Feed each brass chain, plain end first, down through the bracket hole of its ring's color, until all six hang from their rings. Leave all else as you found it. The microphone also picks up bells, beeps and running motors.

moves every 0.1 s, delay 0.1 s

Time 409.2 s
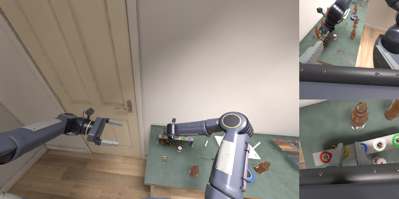C535 R544681378513587547597500474024e588580318 L465606328591540506510493401110e420541258

R498499486
R497499486
R497498486
R498498491
hold
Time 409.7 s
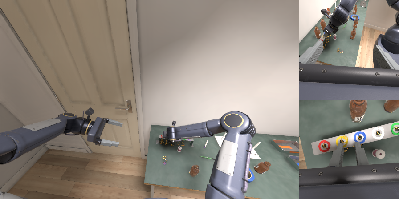C535 R543680372513587547597500474024e588578317 L465606328591540506510493401110e420541259

hold
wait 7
R496501491500497500492e504503500
R491504482501494500500
R485509470502490500500
R480512462503487500500
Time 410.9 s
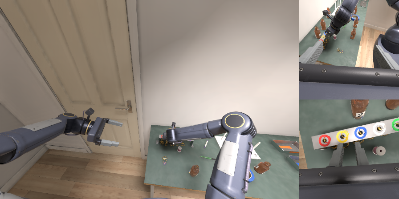C535 R540681367510587548598500480017e589579317 L465606328591540506510493401110e420541259

R477515456503484499500
R476518455503484500500
R478522458502486500500
R481525462502488500500
R487523474501492500500
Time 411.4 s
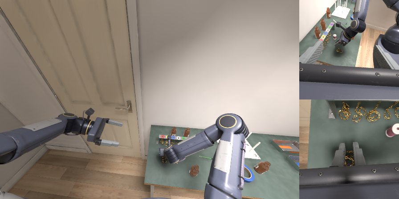C535 R527691345497585553600500506016e585590323 L463607327591540506510493401110e419542257

R493520484
R498512493
R499504497
R500500499
hold
